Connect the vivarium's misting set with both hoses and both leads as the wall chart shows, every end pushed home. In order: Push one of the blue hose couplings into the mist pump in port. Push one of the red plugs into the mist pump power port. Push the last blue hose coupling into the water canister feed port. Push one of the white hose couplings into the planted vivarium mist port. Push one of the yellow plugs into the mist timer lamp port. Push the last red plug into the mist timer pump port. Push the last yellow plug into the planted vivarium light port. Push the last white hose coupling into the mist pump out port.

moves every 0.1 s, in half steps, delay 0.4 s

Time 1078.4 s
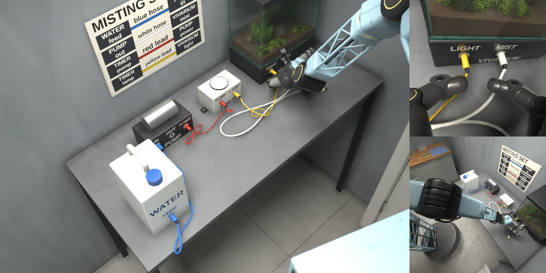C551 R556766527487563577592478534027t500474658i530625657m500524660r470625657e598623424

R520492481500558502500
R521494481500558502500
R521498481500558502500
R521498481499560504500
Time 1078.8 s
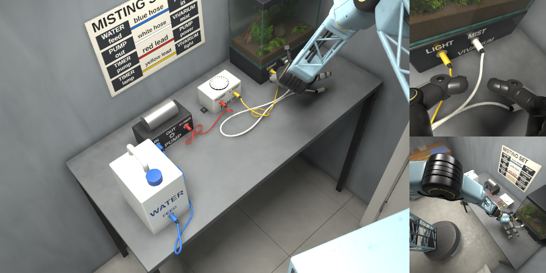C551 R563762523515564576598481497026t500474658i530625657m500524660r470625657e583616424

R522500479499560504500
R524504478500558502500
R528508480502558502500
R527514482502550502500
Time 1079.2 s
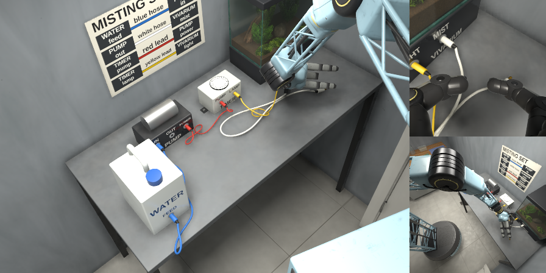C551 R568761519543565563589484457026t500474658i530625657m500524660r470625657e574618424

R529522487502534502500
R524524492500518500500
R513514498500508500500
hold
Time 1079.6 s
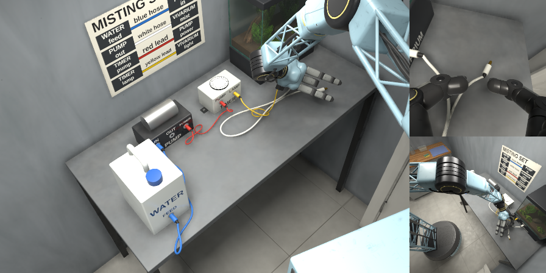C551 R574761514563566541563487423026t500474658i530625657m500524660r470625657e572626424

hold
hold
R513514504500504498500
R527528511500510498500
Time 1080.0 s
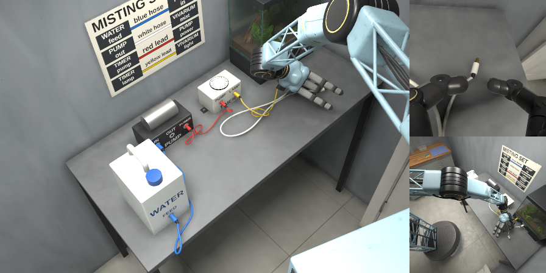C551 R579765512569567529549488414026t500474658i530625657m500524660r470625657e573634424

R540542517500514500500
R545546520500516500500
R536544512500512500500
R521534508502506500500
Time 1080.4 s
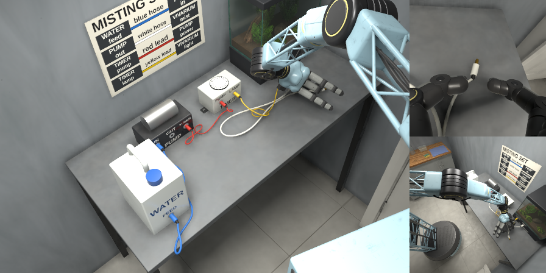C551 R581767513570566528547488412026t500474658i530625657m500524660r470625657e573636423

R508524503
R502522500
R500514500
hold
